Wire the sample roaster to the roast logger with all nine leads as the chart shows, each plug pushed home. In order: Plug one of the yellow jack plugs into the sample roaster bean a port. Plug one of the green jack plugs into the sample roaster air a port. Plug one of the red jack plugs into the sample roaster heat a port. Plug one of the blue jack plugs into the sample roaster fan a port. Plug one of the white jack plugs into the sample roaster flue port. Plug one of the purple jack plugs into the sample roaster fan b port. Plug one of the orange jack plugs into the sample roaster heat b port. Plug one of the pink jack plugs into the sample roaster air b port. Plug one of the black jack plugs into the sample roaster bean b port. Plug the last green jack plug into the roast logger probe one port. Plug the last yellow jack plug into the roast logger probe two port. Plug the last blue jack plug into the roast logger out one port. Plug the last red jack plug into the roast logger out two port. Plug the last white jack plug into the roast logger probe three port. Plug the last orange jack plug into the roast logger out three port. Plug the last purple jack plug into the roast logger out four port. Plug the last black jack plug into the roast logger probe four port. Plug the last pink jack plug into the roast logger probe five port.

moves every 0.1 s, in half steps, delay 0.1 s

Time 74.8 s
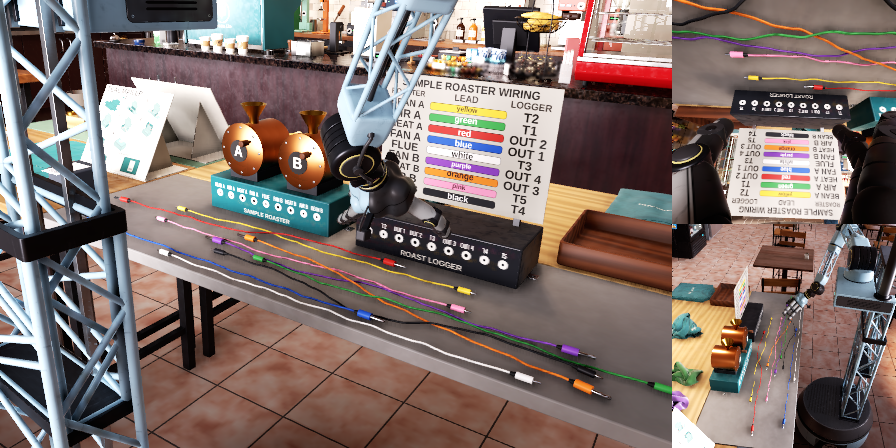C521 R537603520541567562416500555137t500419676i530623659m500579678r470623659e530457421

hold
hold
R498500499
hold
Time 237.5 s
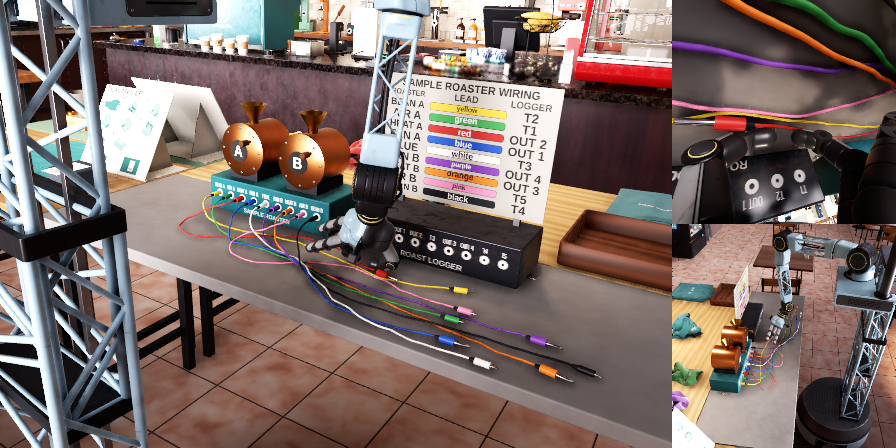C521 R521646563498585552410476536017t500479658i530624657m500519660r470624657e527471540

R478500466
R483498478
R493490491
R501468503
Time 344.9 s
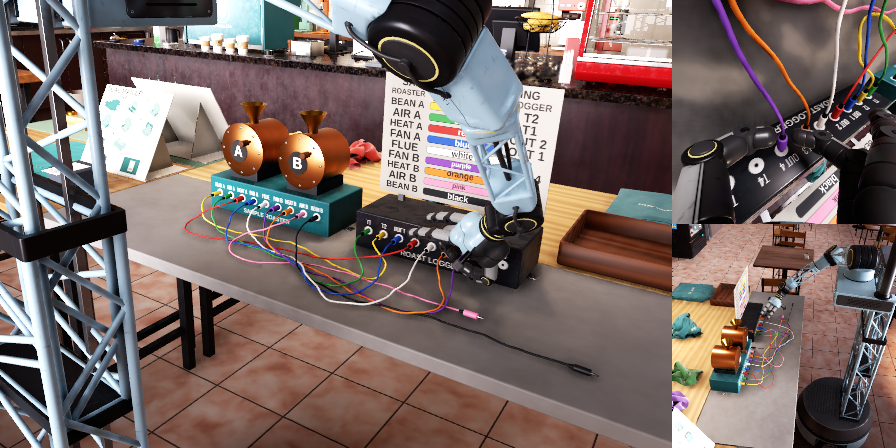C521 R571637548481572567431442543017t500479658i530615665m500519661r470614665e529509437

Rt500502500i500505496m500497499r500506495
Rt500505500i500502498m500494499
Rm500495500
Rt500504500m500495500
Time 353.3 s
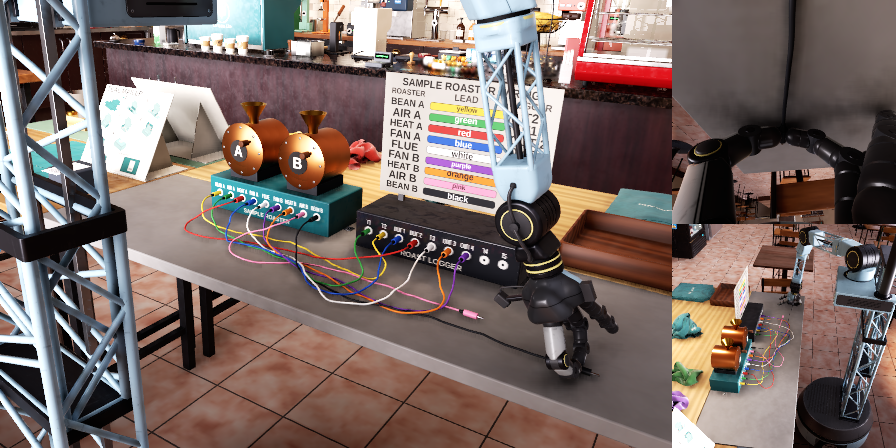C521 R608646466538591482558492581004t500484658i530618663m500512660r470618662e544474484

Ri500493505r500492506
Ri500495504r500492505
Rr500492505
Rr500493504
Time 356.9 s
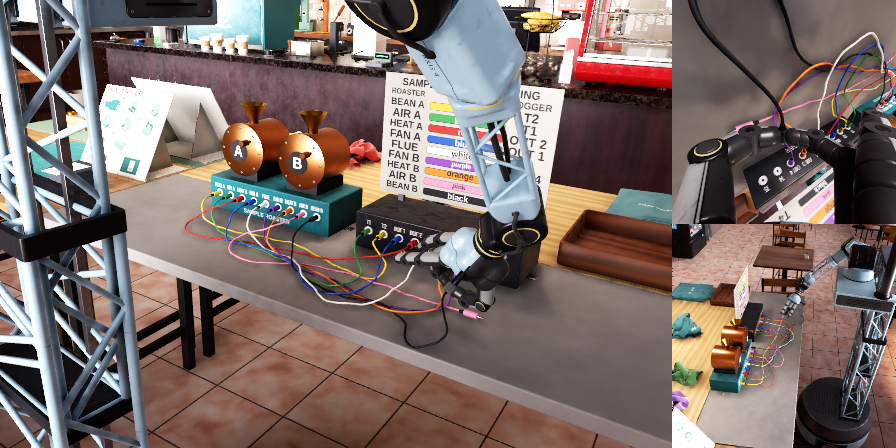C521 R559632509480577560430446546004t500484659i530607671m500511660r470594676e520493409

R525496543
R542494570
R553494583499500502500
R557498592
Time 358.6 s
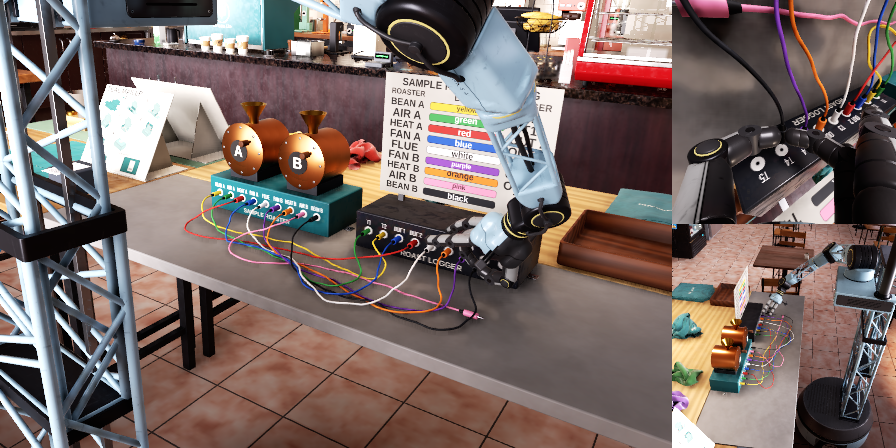C521 R580636540480577561430445546004t500484659i530607671m500511660r470594676e532504439

R508498514503504499500
R506500513
R507500511
R508500510
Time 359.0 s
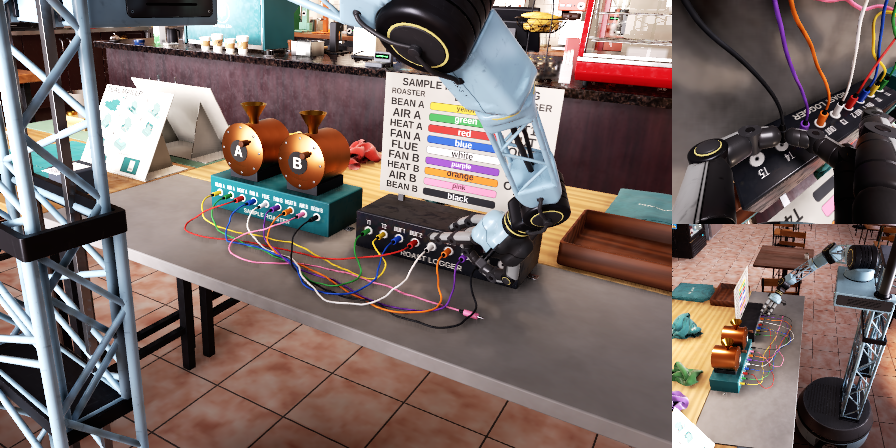C521 R581635543481576563431445547004t500484659i530607671m500511660r470594676e532505440

R507500509
R503500507
hold
hold
R501498503t500518487m500475483
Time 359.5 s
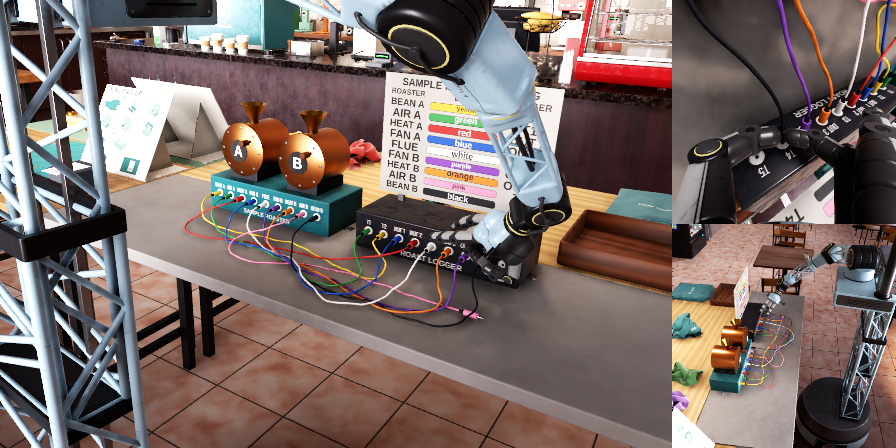C521 R582635544482576562431445547004t500484659i530607671m500511660r470594676e532505442

R502498504t500519486m500473482
R505498508
R506500513m500473481
R510500515
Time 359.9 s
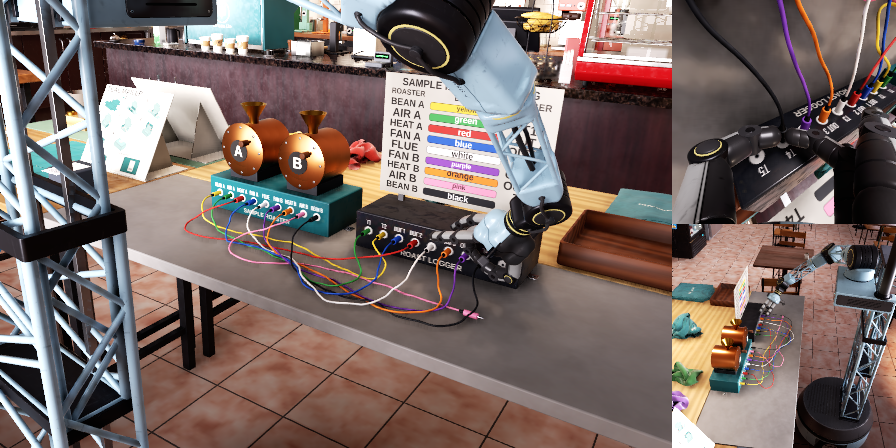C521 R583635545482576562431445547004t500484659i530607671m500511661r470594676e532505442

R510500515
R510498518
R509500520
hold
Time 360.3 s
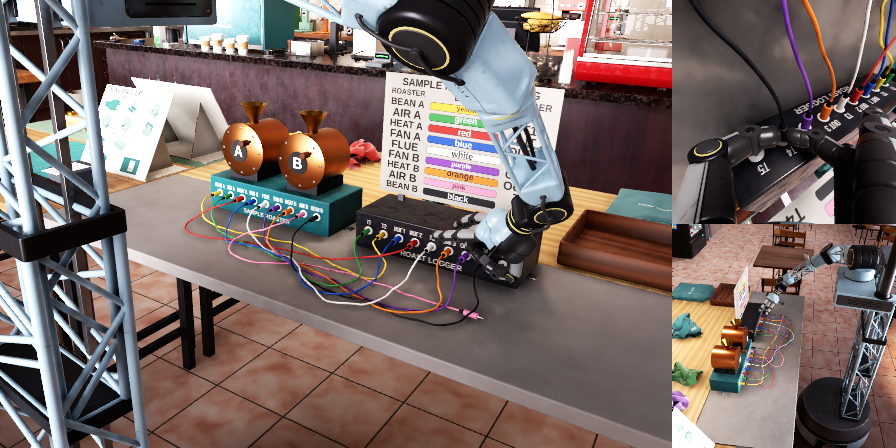C521 R584635546481576562431445547004t500484659i530607671m500511661r470594676e533506444

R506500510
hold
hold
hold
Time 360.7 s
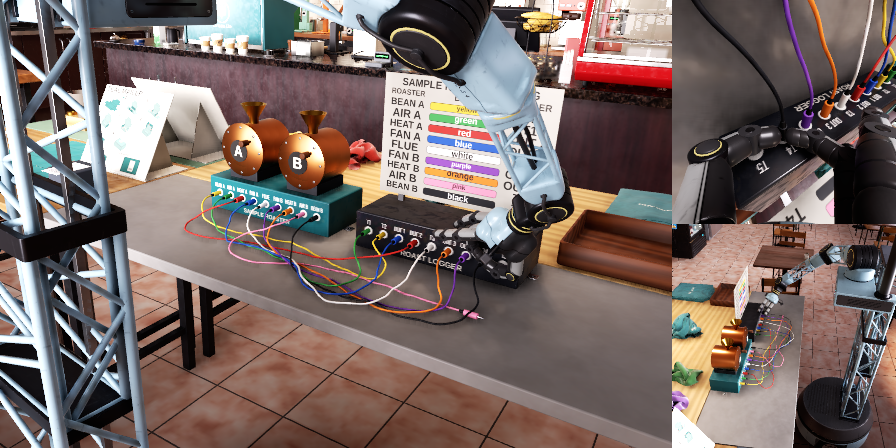C521 R584635547481576562431445547004t500484659i530607671m500511661r470594676e533506445

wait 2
R501500503t500510494m500485492
Rt500501500m500499500
Rt500499500m500501500
R500500500
Rt500498500m500502500
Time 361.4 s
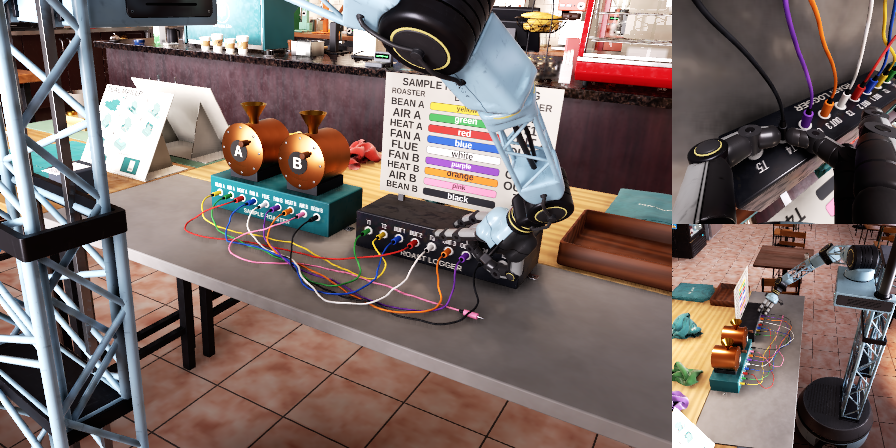C521 R585635548482576563431445547004t500484659i530607671m500511661r470594676e533506445

R498498496t500498500i500502499m500503500r500504498
R501490491t500495499i500508494m500506499r500514493
R501482479i500507495m500506499r500522488
R500468461i500509493r500518489
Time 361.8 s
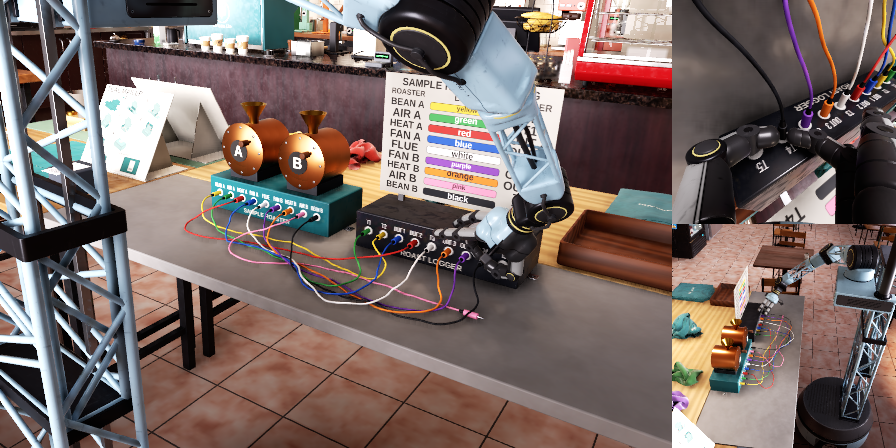C521 R584635547482576563431445547010t500482659i530609669m500514661r470599674e533505445

R496460449498502499500i500509492r500514491
R487466448496518495500i500509493r500510492
R476484458493534491500i500507494r500507494
R470494464492544490500r500503497e496432449
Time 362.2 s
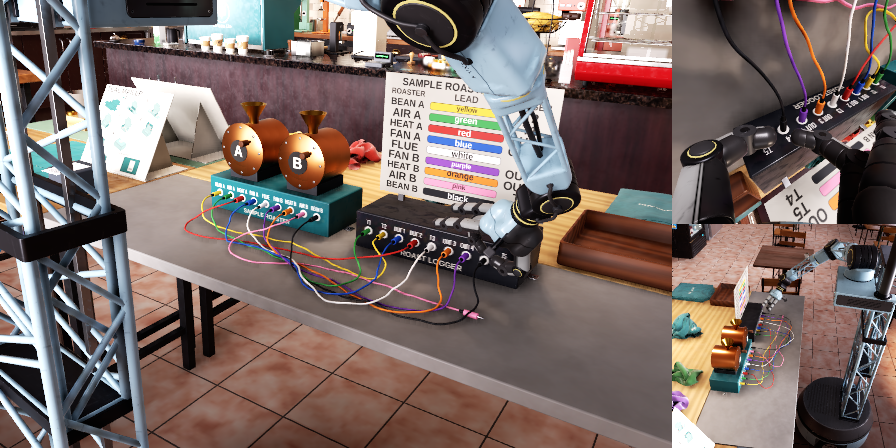C521 R584628538486577562432447551017t500479658i530620661m500519660r470621660e532497435

R473496472489546491500i500502498r500505496e507418481
R475498476489548491500r500505496e523400523
R476498478487548490500r500505496e538390569
R477500477485550491500
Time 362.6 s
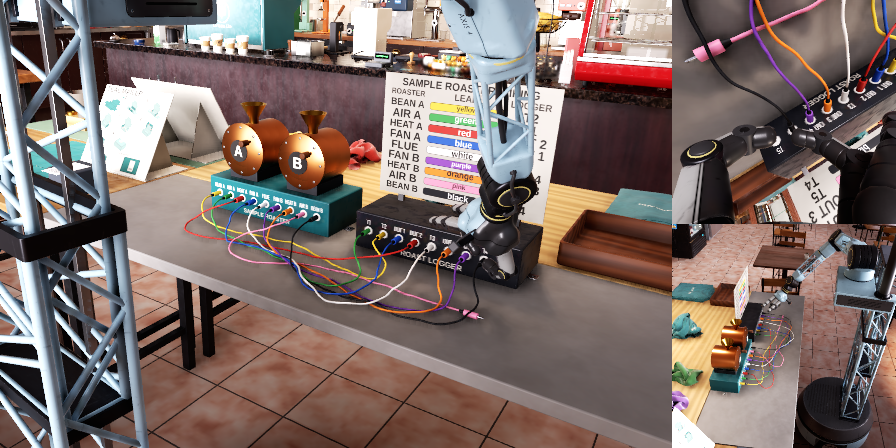C521 R579627532510581558449454573017t500478658i530624657m500519660r470623658e534481430

R477498479484552492500r500501499
R480502479481554496500e534422646
R480502479480554498500
R480504479480554498500
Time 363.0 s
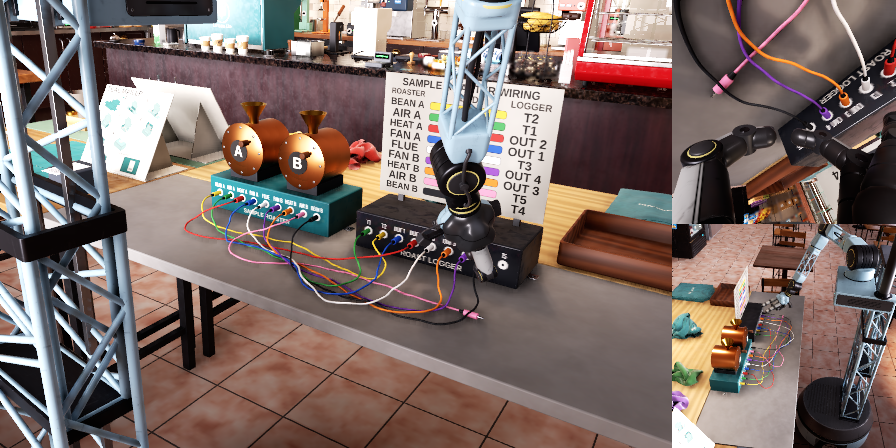C521 R575627527532585541477465591017t500478658i530624657m500519660r470625657e541462452

R480502479479554499500
R477506479478556501500e503472644
R477506479477556503500e496480640
R476510478479554504500
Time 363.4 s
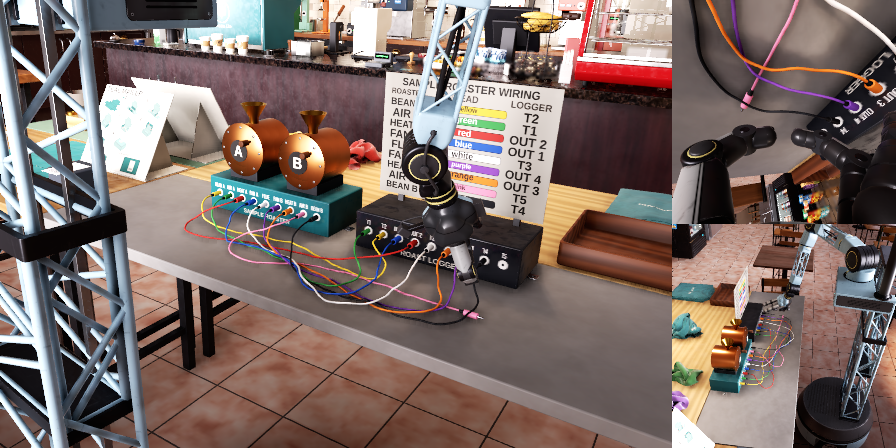C521 R572628521543589516513476596017t500478658i530624657m500519660r470625657e543455477

R478512478483550506500
R481510482486544508500
R484510484489532507500
R487508490492520505500
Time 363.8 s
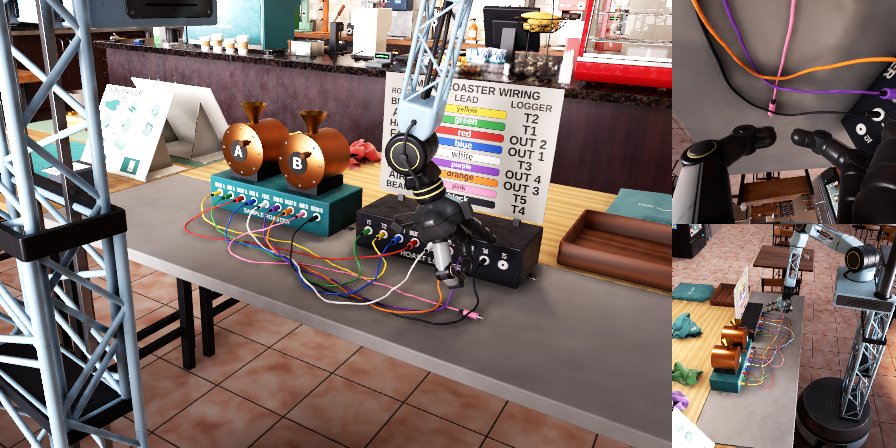C521 R567630515541591491546488588017t500478658i530624657m500519660r470625657e542453497

R493506496
hold
hold
hold
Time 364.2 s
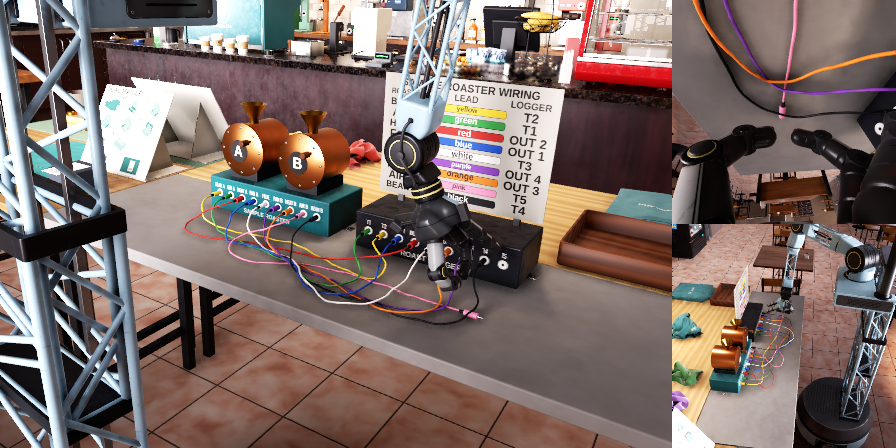C521 R566631513539591485554491584017t500478658i530624657m500519660r470625657e541453502

hold
hold
R509506496500504500500m500501500e501504498
R519512492500508500500e502512497
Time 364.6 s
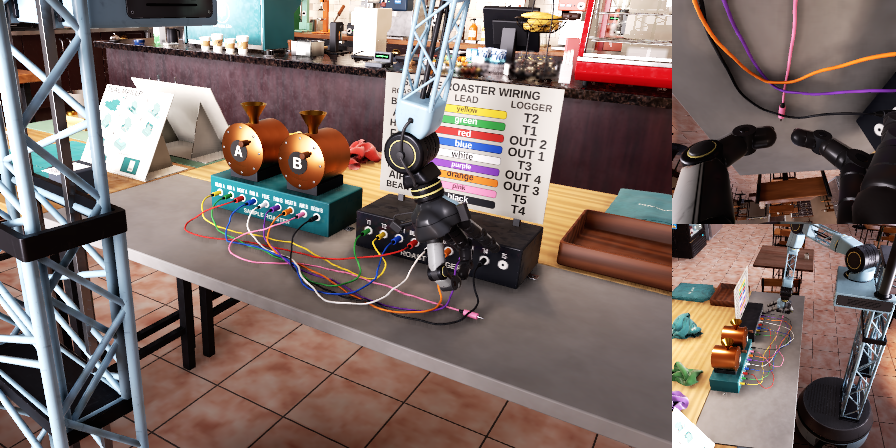C521 R566631513539591485554491584017t500478658i530624657m500519660r470625657e541453503

R530518485500516500500e502520501
R536524482500522500500e500522507
R534530483500526500500e500532512
R527538486500524500500e500540512
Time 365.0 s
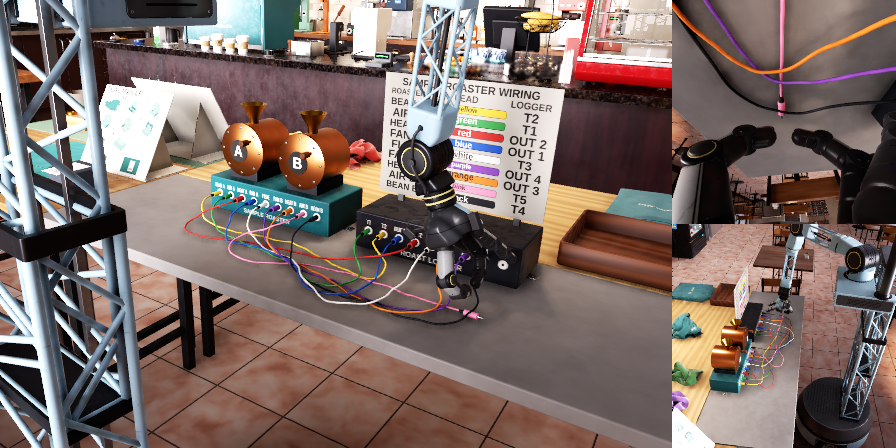C521 R572635510536591480564492577018t500478658i530624657m500520660r470625657e541457503

R516542493500518500500e503544511
R503546499500510500500e499546509
R489536507e499538506
R480526514
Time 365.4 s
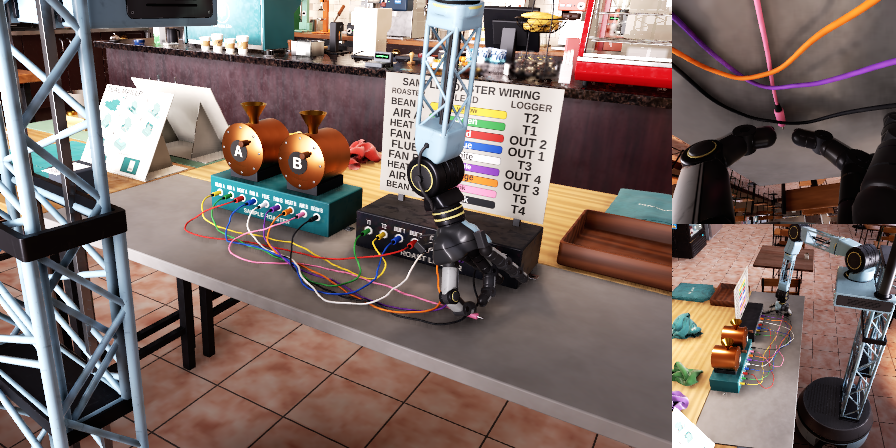C521 R574644509534591476572492569018t500478658i530624657m500520660r470625657e541465505

R480514514500500500500
R484508511
R491504507
Rt500499501
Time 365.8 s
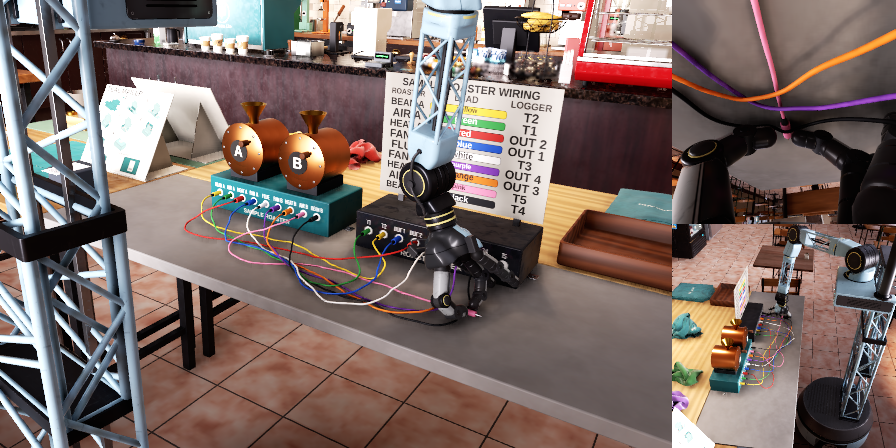C521 R571646511534591476572492569017t500479657i530624657m500519659r470625657e540469507

Rm500501501
Rt500503501m500498501
Rt500504501m500496501
Rt500504500
Rt500505500m500495500
Rm500499499
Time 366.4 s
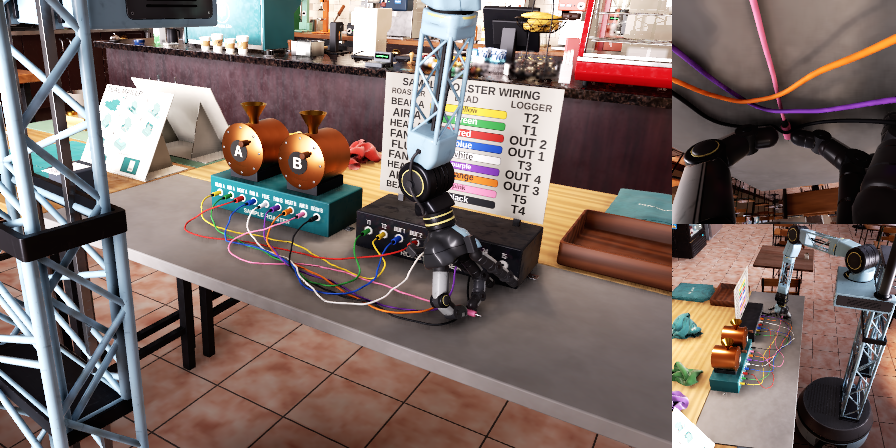C521 R571646511533591476572492569014t500481658i530624657m500518661r470625657e540469507

Rt500500499m500498499
Rt500504497i500497503m500491496r500497502
Rt500507495i500493506m500484492r500494506
Rt500510494i500493506m500481490r500493506
